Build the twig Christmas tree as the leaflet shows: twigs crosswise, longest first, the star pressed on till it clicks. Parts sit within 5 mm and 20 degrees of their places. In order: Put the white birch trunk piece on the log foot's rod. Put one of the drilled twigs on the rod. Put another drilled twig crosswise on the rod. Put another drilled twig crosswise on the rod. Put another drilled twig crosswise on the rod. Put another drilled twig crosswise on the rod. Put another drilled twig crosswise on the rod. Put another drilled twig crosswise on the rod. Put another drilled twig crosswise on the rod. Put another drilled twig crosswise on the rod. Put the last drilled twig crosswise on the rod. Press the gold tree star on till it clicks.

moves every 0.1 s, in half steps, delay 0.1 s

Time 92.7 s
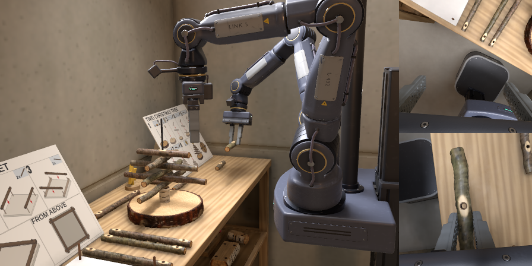C512 R529593654486594468408500540020e593491641 L496551489500600500495500600110e571483469

R449442420
R448444422
R448444424
R448442422
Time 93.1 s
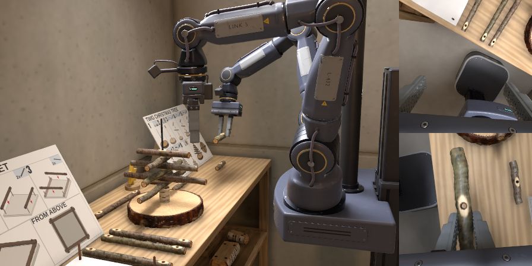C512 R517581637486594468408500540020e592488637 L496551489500600500495500600110e571483469

R450444423
R449442420
R449442420
R449442420
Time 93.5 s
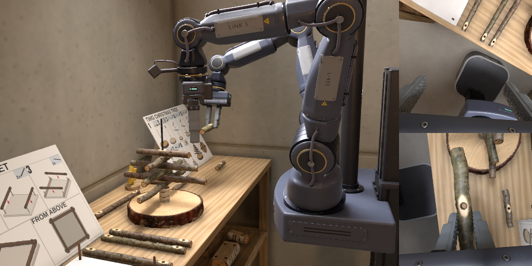C512 R506569620486594468408500540020e587488634 L496551489500600500495500600110e571483469

R450444423
R448444422
R448444422
R447446420
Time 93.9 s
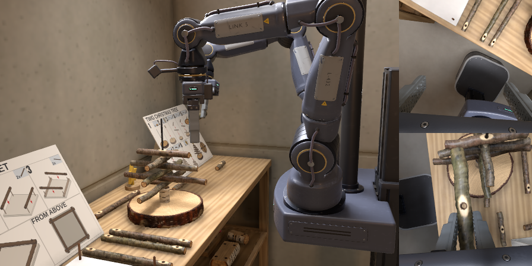C512 R496558605486594468408500540020e581488633 L496551489500600500495500600110e571483469

R447452420
R449460420
R449468420
R459482435
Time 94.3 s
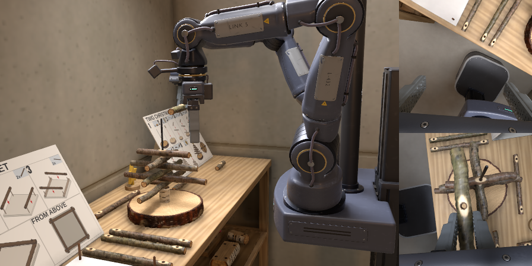C512 R482547585486594468408500540020e564491626 L496551489500600500495500600110e571483469

R471492453
R485496477
hold
hold
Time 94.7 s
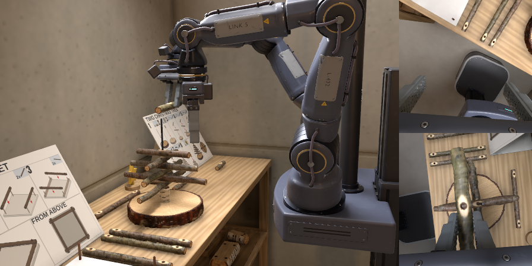C512 R476545576486594468408500540020e559493622 L496551489500600500495500600110e571483469

R504498501
hold
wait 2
R503498503
hold
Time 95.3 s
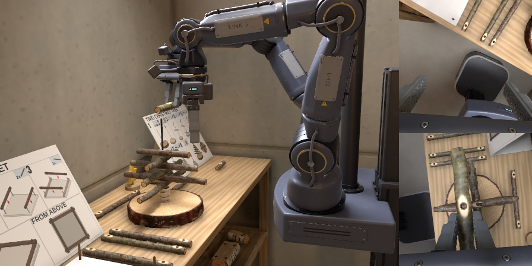C512 R477545576486594468408500540020e559493622 L496551489500600500495500600110e571483469

hold
R504500501
hold
R490504506
R469514515
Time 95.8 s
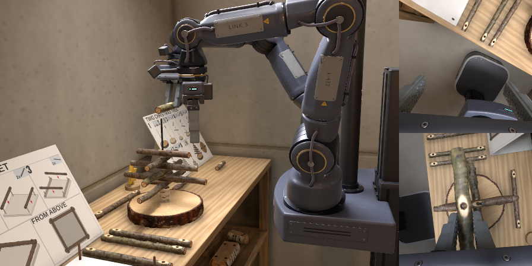C512 R476546577486593468408500540020e558493622 L496551489500600500495500600110e571483469

R464524517
R476532512
R490532506
R499528502499498502500
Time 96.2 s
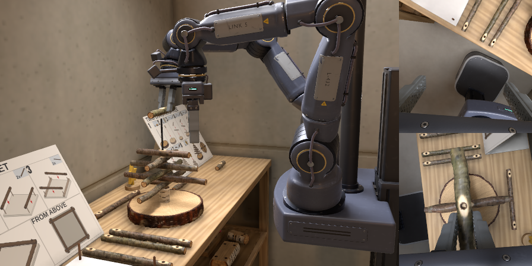C512 R470552579486594467408500540020e553496623 L496551489500600500495500600110e571483469

R502538501
R502562501
R502580501
R502586501
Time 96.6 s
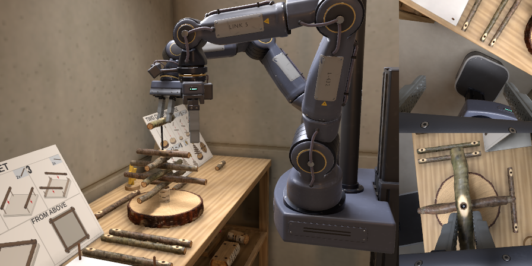C512 R470560580486593467408500539020e552498624 L496551489500600500495500600110e571483469

R504576501
R504554501
R504530499500500500518
R502514499
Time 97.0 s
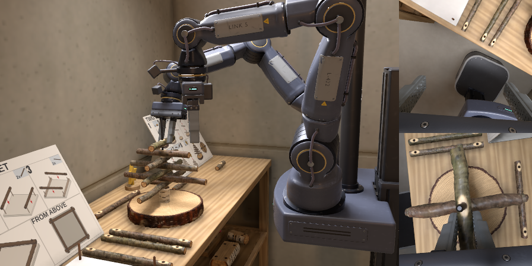C512 R470577580486593467408500539020e549501626 L496551489500600500495500600110e571483469

hold
hold
hold
hold
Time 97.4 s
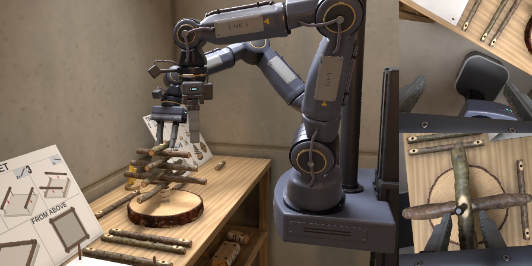C512 R470579579486593467408500539038e548501626 L496551489500600500495500600110e571483469

hold
R509472519
R517450538
R526460565
R531486587500498500500
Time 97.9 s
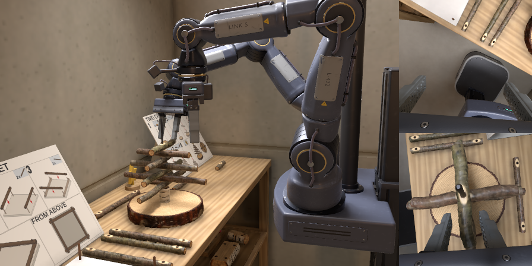C512 R472572585486593467408500539038e552499627 L496551489500600500495500600110e571483469

R531508601
R529524601500496500500
R523542593
R518556590
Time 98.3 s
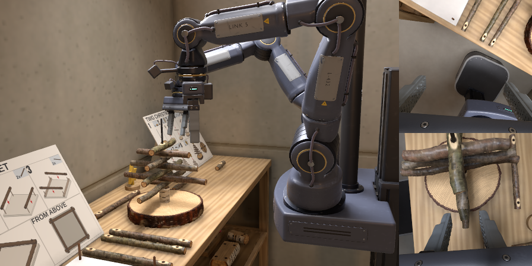C512 R478575606486593467407500537038e560499636 L496551489500600500495500600110e571483469

R513568582
R509572577500498500500
R505576574
R504578571
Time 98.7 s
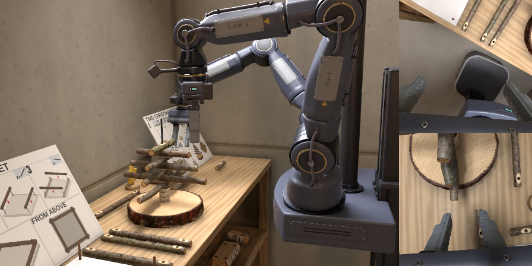C512 R480593626487593466407500536038e560507646 L496551489500600500495500600110e571483469

R504578571500498500500
R502580571
R498582562502496501500
R495580548502496501500
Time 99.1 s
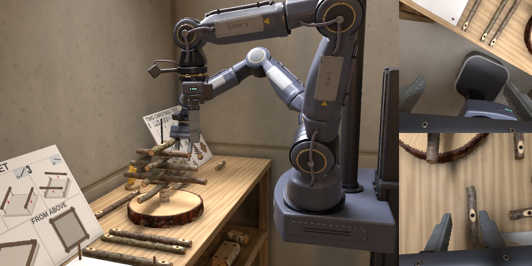C512 R480611641488593466406500534038e555518653 L496551489500600500495500600110e571483469

R499570529
R501554513500498500500
R501528502
hold
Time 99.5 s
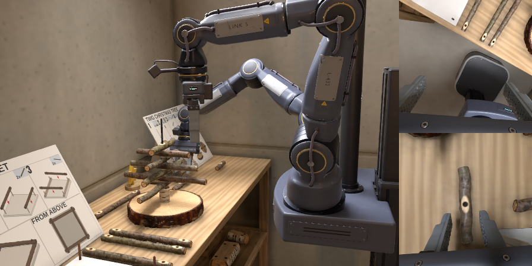C512 R479622645489593465405501532038e552526656 L496551489500600500495500600110e571483469

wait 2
R501498498
hold
R501498498
R499498498
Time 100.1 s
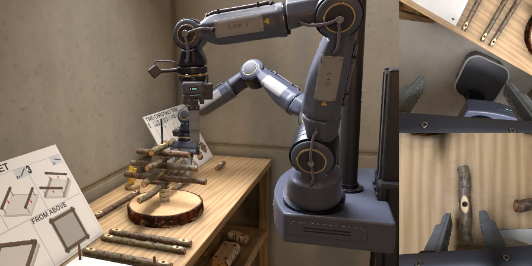C512 R479623645489593466405500533038e552526656 L496551489500600500495500600110e571483469

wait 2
R502498499
hold
R502508499
R502524499502498501500
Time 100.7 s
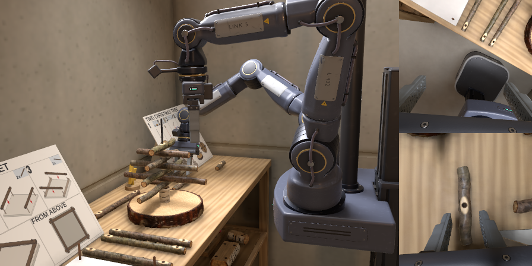C512 R479623645489593466405500533038e551527656 L496551489500600500495500600110e571483469

R502538499502494501500
R501542498500494500500
R501534498500496500462
R502518501
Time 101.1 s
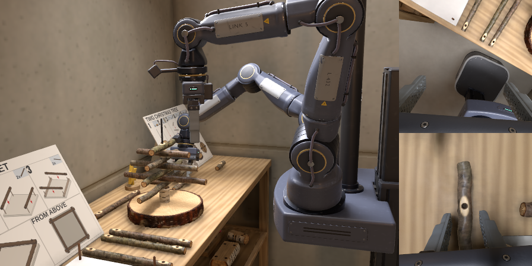C512 R479631644490593466404500529038e549532657 L496551489500600500495500600110e571483469

hold
R502500501
hold
hold
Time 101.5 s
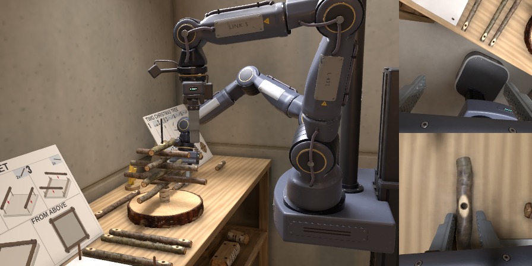C512 R479633644490593466404500529023e549533657 L496551489500600500495500600110e571483469

hold
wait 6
R503464497500502500500
R504432493500508500500
R502420486499522502500
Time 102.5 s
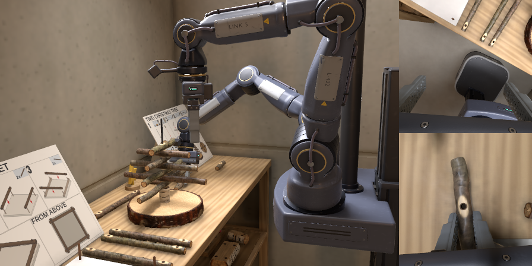C512 R479630644490593466404500529020e549531657 L496551489500600500495500600110e571484469

R504430476500532500500
R503444472500536500500
R503456472498538499500
R504456470498538499500
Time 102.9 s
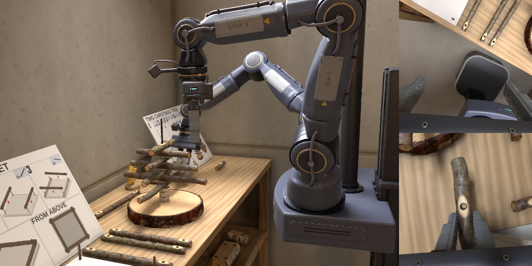C512 R479614639481593470415500552020e556515651 L496551489500600500495500600110e571483469

R505452466500538500500
R503442459500536500500
R503434457500536500500
R504426453500538500500
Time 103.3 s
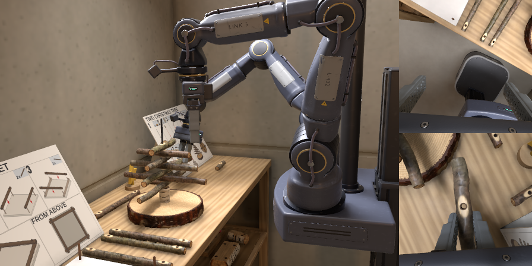C512 R480603631473593476433500574020e561503642 L496551489500600500495500600110e571483469

R503420451500538500500
R502416447500538500500
R500412444500538500500
R500418444500538500500
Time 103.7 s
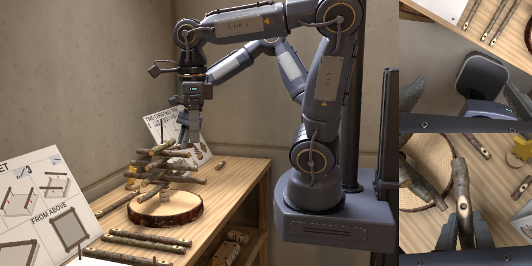C512 R480588622468593484454500589020e567493633 L496551489500600500495500600110e571483469

R499422442498538499500
R497428441498538499500
R496428439500538500500
R496434439500538500500
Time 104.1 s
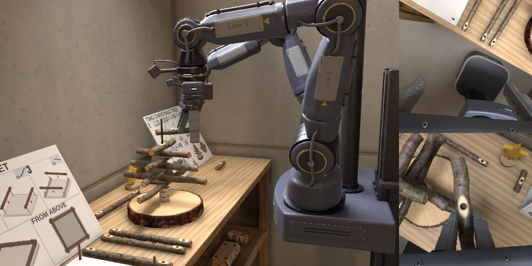C512 R479569608465593494485500599020e573485620 L496551489500600500495500600110e571483469

R494438438500538500500
R492442438500538500500
R492444438500538500500
R493450440500538500500
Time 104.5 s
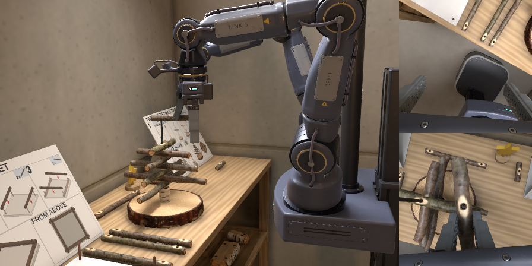C512 R477556594465593505513500599020e572483610 L496551489500600500495500600110e571483469

R493452440500536500500
R492462450500530500500
R495472464500522500500
R499484481499512502500
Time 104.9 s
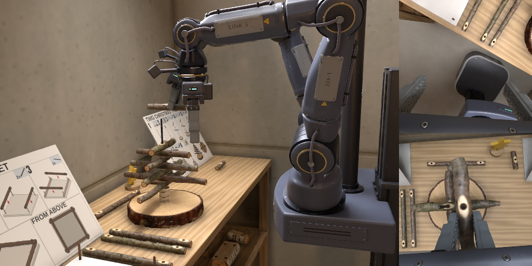C512 R475547582467594514537500593020e567484601 L496551489500600500495500600110e571483469

hold
hold
hold
hold
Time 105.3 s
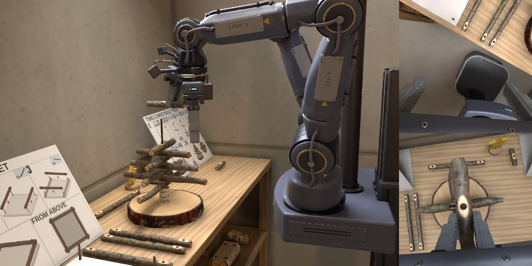C512 R475545581467593514540500592020e567484601 L496551489500600500495500600110e571483469

hold
hold
R503498503
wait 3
R494510482
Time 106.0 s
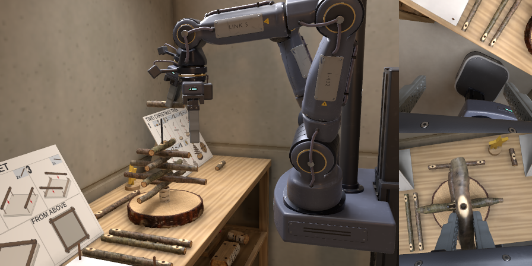C512 R475545581467593514540500592020e568484601 L496551489500600500495500600110e571483469

R485520463
R486528465
R495530480
R500528494
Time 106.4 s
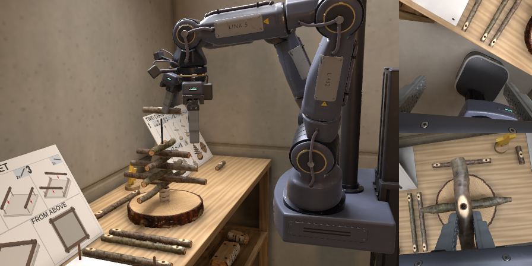C512 R472551574467593515540500592020e563486597 L496551488500600500495500600110e571483469

R502526501
R501538502
R504552501
R504564501
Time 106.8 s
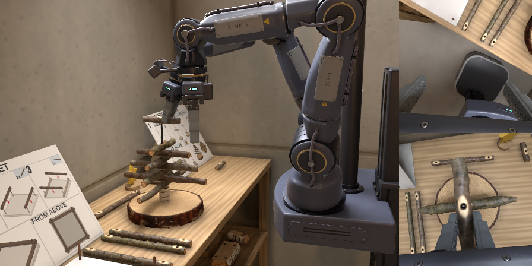C512 R472560574467593514540500592020e562486596 L496551489500600500495500600110e571483469

R504570501
R504556501
R504536501500500500518
R504518501
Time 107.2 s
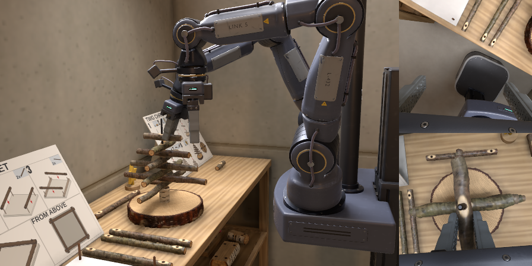C512 R472571574467593515540500592020e559488595 L496551489500600500495500600110e571483469

R504508501
hold
hold
hold
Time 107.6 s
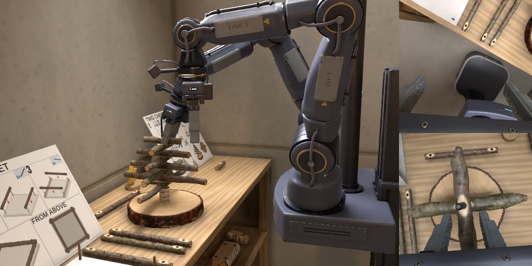C512 R472573574467593515540500592038e558488594 L496551489500600500495500600110e571483469

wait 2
R516470502500498500500
R531444508500494500500
R541450540500482500500
R542476575500470500500
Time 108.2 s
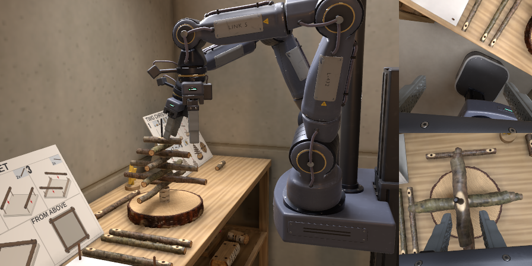C512 R475567575467593514538500592038e563486597 L496551489500600500495500600110e571483469

R541490596498464499500
R540498598498462499500
R541504596500464500500
R543510596502468501500
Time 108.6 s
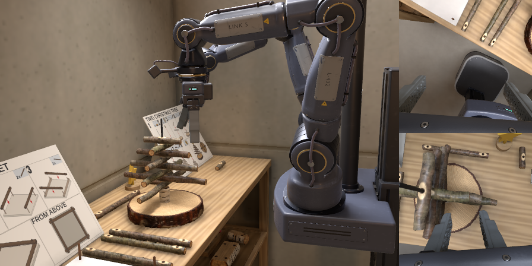C512 R485565596464593503510501599038e578483616 L496551489500600500495500600110e571483469

R544516599501470498500
R545520597501472498500
R547524597500474500500
R547528595500476500500
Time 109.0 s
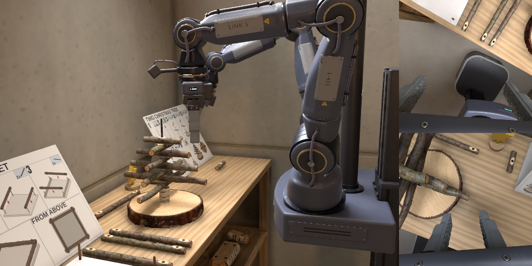C512 R493568614464593496491500600038e586483623 L496551489500600500495500600110e571483469

R547532595502478501500
R544532590502478501500
R546536591500480500500
R547536589500482500500
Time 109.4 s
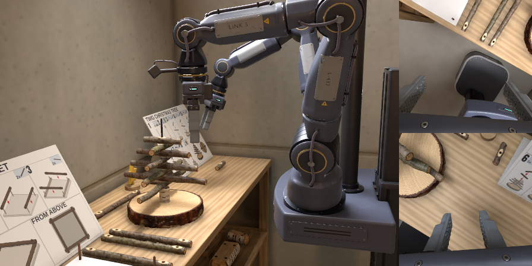C512 R503576637465593490472500596038e591485629 L496551489500600500495500600110e571483469

R546538591502480501500
R544538590502480501500
R544542592500478500500
R540542591500478500500
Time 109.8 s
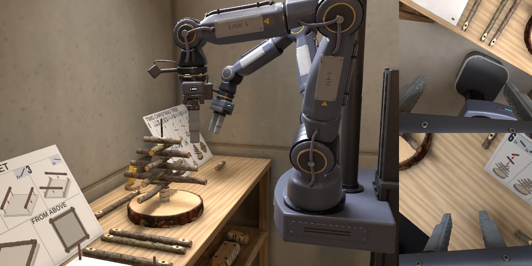C512 R513584657467593485459500591038e589488635 L496551489500600500495500600110e571483469

R536544592502476501500
R532544591502472501500
R529546593502470501500
R521548591502468501500
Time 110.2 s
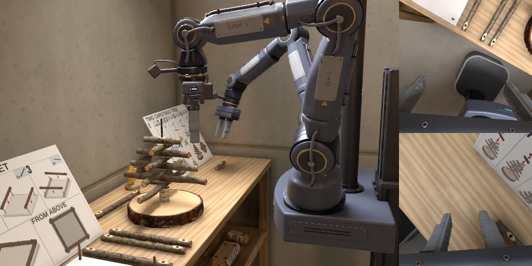C512 R520594678471593478441500581038e583497647 L496551489500600500495500600110e571483469

R514550588501464498500
R505548582500462500500
R499546574502464501500
R498550570502464501500
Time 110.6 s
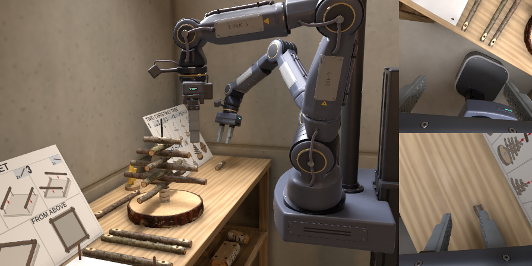C512 R522604694477593472424501565038e577509658 L496551489500600500495500600110e571483469

R497554559502464501500
R499560551502466501500
R499556535502474501500
R502546517500482500500
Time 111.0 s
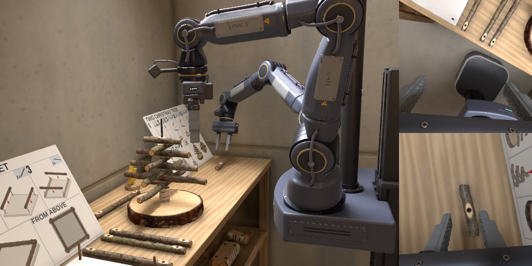C512 R521616708485593467409500542038e570529668 L496551489500600500495500600110e571483469

R501524504500490500500
hold
R501498498502500501500
hold
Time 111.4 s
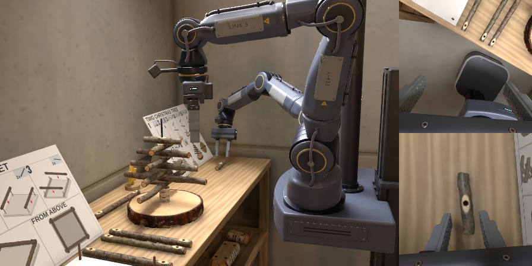C512 R521623711488593466406501534038e568537670 L496551489500600500495500600110e571483469

hold
hold
hold
R501496496
hold
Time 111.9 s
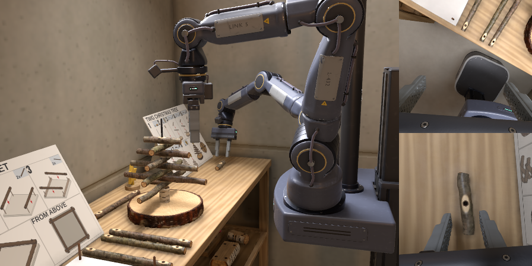C512 R521623710488593466406500534038e568536670 L496551489500600500495500600110e571483469

hold
hold
R499514498
R499532498500498500500
R499542498
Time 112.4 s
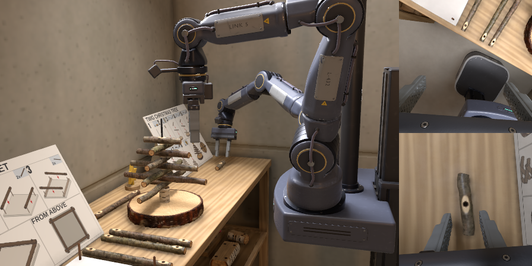C512 R521625710488593466406500534038e567539671 L496551489500600500495500600110e571483469

R499540498500498500462
R501526498
R502512499
hold
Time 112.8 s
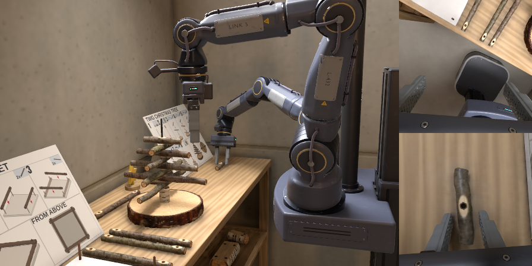C512 R521632710489593466405501532030e566543671 L496551489500600500495500600110e571483469

hold
hold
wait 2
R500466494
R497432487
